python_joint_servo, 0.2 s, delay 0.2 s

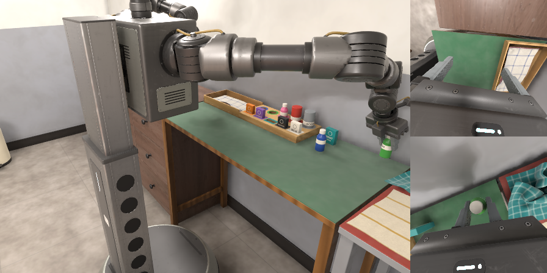R joints 98 58 -120 77 -44 -5 -59, 641 -558 78, 46 -9 -88, -19 -98 0, 32. L joints 121 46 -124 125 -69 11 67, 437 316 167, 0 0 -100, 99 -16 1, 110. Torso joints 710. Base. Camera -369 -887 547, 53 72 -44, 80 -60 -2
right.servo_j([1.716, 1.014, -2.102, 1.337, -0.768, -0.084, -1.031])
right.gripper.move(0.032)
left.servo_j([2.111, 0.796, -2.157, 2.188, -1.206, 0.193, 1.162])
left.gripper.move(0.110)
torso.move(0.710)
base.move(0.000, 0.000, 0.000)

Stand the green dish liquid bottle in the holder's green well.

right.servo_j([1.876, 1.034, -2.105, 1.487, -0.916, -0.108, -0.956])
right.gripper.move(0.030)
left.servo_j([2.114, 0.798, -2.157, 2.189, -1.207, 0.195, 1.161])
torso.move(0.708)
